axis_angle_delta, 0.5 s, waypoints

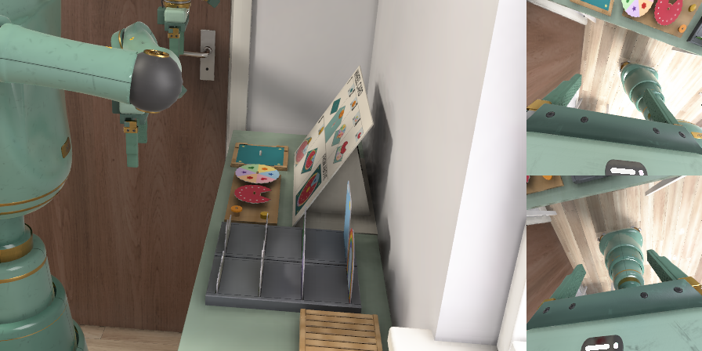R 284 17 221, 0 0 -100, 0 -100 0, 110. L 324 383 307, 0 0 -100, 0 -100 0, 110. Base. Camera 499 -1341 817, 3 90 -43, 100 0 5

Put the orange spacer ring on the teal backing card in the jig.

right position: 0.1 0.0 0.0
left position: 0.1 0.0 -0.1
base: 6.3 -1.0 0.0
